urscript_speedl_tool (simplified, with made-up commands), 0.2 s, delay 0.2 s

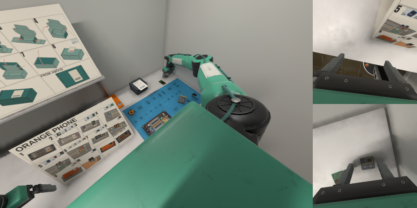R 101 669 855, -15 97 21, 82 0 58, 64. L -455 533 -64, 0 100 0, 73 0 68, 110. Base. Head -42 53. Camera 687, 0 80 60, 100 0 0

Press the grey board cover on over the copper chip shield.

right: speedl(in_tool([-0.004, 0.000, 0.002, 0.00, 0.00, 0.00]), a=5)
right: rq_move(106)
left: speedl(in_tool([0.000, 0.000, 0.000, 0.00, 0.00, 0.00]), a=5)
left: rq_move(0)
set_base([0.000, 0.000, 0.00])
set_head([0.00, 0.00])
